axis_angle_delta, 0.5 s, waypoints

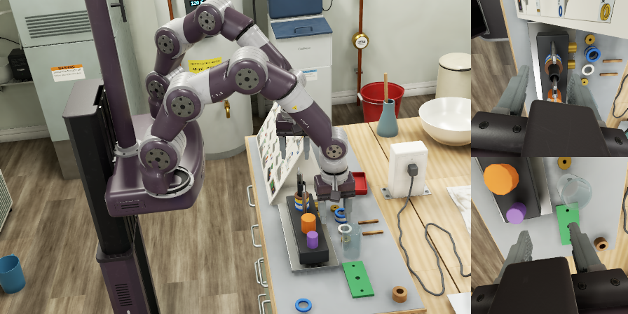R 479 -262 177, 2 1 -100, 100 -1 2, 53. L 414 -35 236, 1 1 -100, 97 -23 1, 55. Base. Camera 221 -1419 1131, 1 84 -54, 99 -7 -9

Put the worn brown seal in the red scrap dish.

right position: -3.7 -7.7 4.0; rotation: -0.54 0.84 -0.01 0.7
left position: 1.0 -4.5 -2.1; rotation: -0.06 -0.03 1.00 13.4
base: 0.0 0.0 0.0
